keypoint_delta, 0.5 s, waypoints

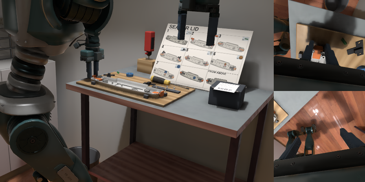R 167 96 828, 0 100 0, 51 0 -86, 110. L -194 346 1338, 1 100 0, 59 0 81, 31. Base. Camera 384, 1 30 95, 100 -4 0

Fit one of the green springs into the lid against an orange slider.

L502465505494501503504501497 B500500500
